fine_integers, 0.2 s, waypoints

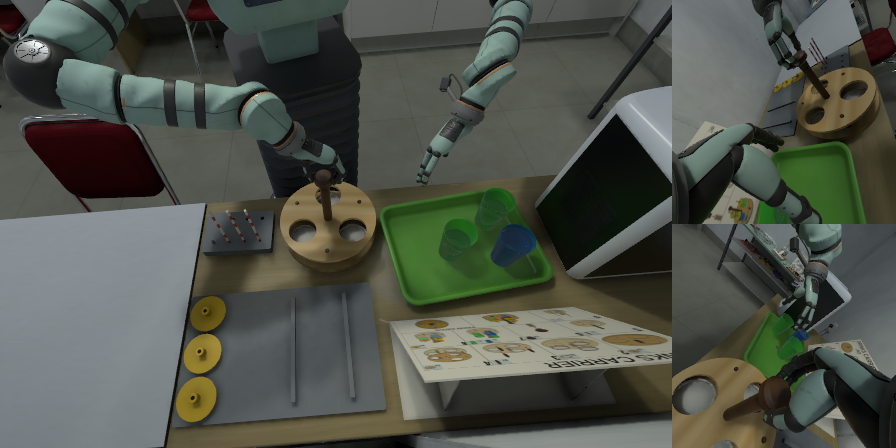R 390 -45 223, -1 -1 -100, 44 90 -1, 34, tips 10 16 104, 20 63 105, 5 63 105. L 434 198 203, 0 0 -100, -49 87 0, 81, tips 13 10 103, 18 -89 104, 3 -89 105. Base. Camera 829 -149 756, -51 14 -85, 33 94 -4
38987,-4517,22337,-7087,-30504,201,3433,1004,1595,10414,2000,6302,10531,521,6275,10497,43385,19767,20289,8013,-30337,-41,8060,1271,1031,10332,1778,-8901,10427,344,-8949,10526,0,0,0

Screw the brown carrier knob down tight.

38785,-4550,22297,-13544,-28295,165,1987,1604,3695,9914,1900,5102,10331,521,5175,10197,43299,19706,20325,8015,-30354,-59,8060,1269,1025,10334,1785,-8896,10429,346,-8945,10527,-9,-2,-2
